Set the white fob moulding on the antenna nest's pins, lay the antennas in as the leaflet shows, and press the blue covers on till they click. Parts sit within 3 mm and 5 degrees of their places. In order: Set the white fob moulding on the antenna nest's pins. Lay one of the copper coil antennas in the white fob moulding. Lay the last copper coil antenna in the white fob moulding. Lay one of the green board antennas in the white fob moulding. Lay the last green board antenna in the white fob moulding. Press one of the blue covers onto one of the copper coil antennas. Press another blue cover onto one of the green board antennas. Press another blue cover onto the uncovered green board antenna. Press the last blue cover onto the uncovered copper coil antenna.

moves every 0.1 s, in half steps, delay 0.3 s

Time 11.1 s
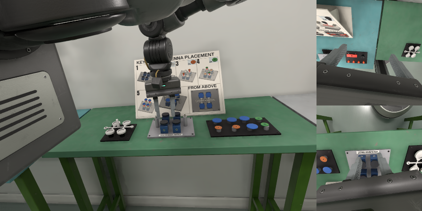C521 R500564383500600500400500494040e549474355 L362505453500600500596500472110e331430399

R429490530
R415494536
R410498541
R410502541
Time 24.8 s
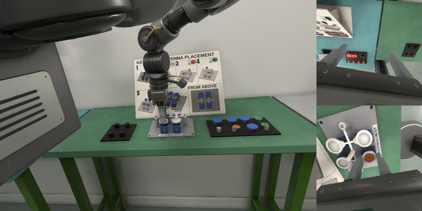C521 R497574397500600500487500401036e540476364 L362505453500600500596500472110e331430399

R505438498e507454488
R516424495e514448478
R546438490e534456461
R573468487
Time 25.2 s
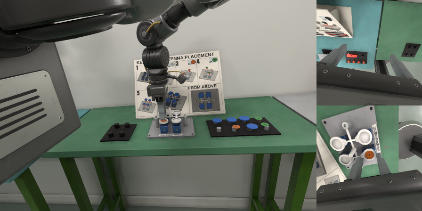C521 R497568397500600500487500401036e540472364 L362505454500600500596500472110e331430399

R593500484
R597520484
R595530483
R594530482e544516451
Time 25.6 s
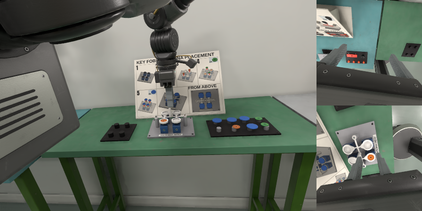C521 R508558394500600500487500401036e546464356 L361505453500600500596500472110e331430399

R594530482e539514453
R593528484
R595530483
R595532483
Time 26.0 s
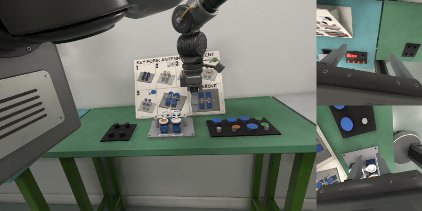C521 R528564391500600500487500401036e557468345 L362505453500600500596500472110e331430399

R593532484
R587532485
R568532486
R545532492
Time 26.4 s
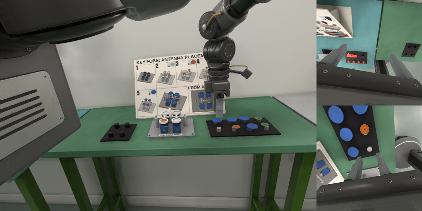C521 R549570387500600500487500401036e564472336 L362505453500600500596500472110e331430399

R522520496e507520490
hold
hold
hold
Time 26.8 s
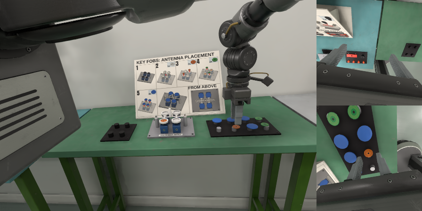C521 R562577384500600499487499401036e566477332 L362505453500600500596500472110e331430399

hold
R500510500
R499522502
R499528502
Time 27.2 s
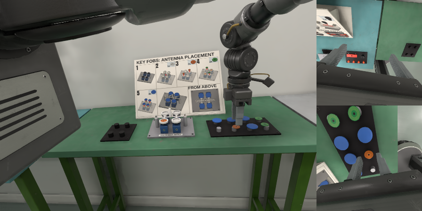C521 R562577385500600500487500401036e567479331 L362505453500600500596500472110e331430399

R499524502
R500514500
R500504500
hold
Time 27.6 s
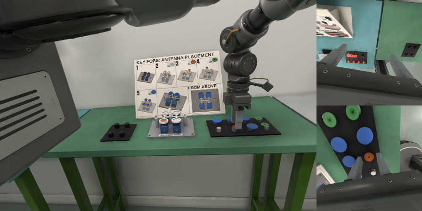C521 R562582385500600500487500401036e567481332 L362505453500600500596500472110e331430399

hold
R500500500500500500483
hold
hold
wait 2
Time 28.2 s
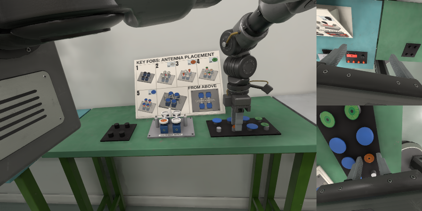C521 R562583385500600500487500401036e566482333 L362505453500600500596500472110e331430399

hold
R495490502500500500494
R487474507
R466464518
R436462536
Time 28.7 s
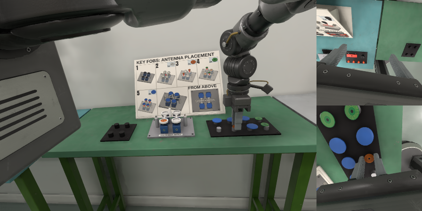C521 R562583385500600500487500401024e566482333 L362505453500600500596500472110e331430399

R414468547
R404472553e461484561
R404476553e455482562
R404476553e451482562
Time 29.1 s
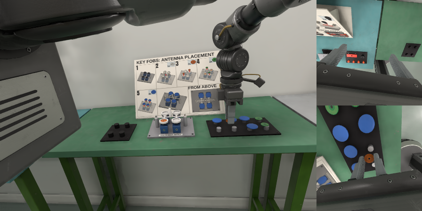C521 R554577389500600500487500401024e565479336 L362504453500600500596500472110e331430399

R402476552
R402476552
R408490549
R417506546
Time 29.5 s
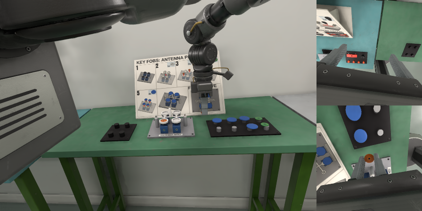C521 R534571400500600500487500401024e555476349 L362505453500600500596500472110e331430399

R440520532
R471528516
R494526503
hold
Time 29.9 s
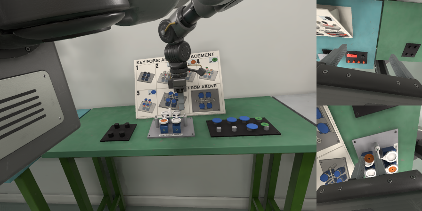C521 R514569411500600499487500401024e542476362 L362505453500600500596500472110e331430399

hold
hold
hold
hold
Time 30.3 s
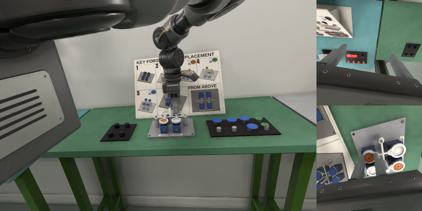C521 R511574413500600500487500401024e539479365 L362505453500600500596500472110e331430399

R502500501500500500514
R502500501500500500512
hold
hold
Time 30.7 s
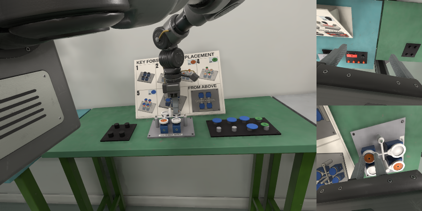C521 R511573413500600500487500401024e539479365 L362505453500600500596500472110e331430399

R501498498
R508482498
R522468493
R555472486e530472473
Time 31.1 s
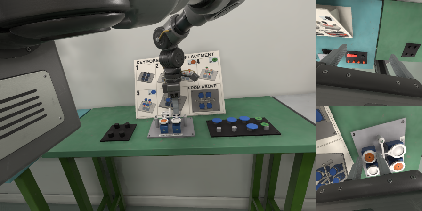C521 R511573413500600500487500401036e539479365 L362505453500600500596500472110e331430399

R586486480
R603500476
R611508475
R610510477
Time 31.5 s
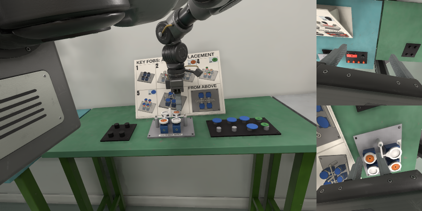C521 R517569412500600500487500401036e542475362 L362505454500600500596500472110e331430399

R609510474
R606510475
R609510474
R609510474e521502473
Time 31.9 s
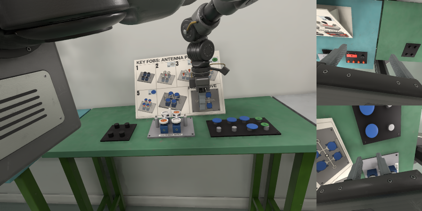C521 R539570407500600500487500401036e552476352 L362505453500600500596500472110e331430399

R611512475
R610510477e515522485
R603512478
R583520481
